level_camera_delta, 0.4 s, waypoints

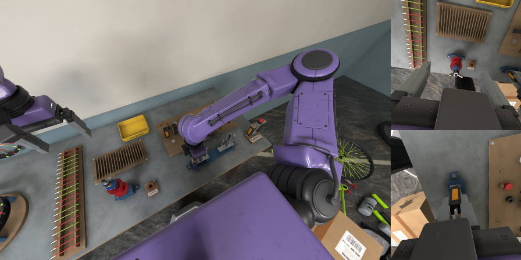R -5 528 233, 0 100 -1, -47 1 88, 21. L -357 308 186, 0 100 0, 89 0 45, 94. Base. Head -27 55. Camera 620, 0 82 58, 100 0 0

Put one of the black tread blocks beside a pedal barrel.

R500504500500500500491 L500500500 B500500500
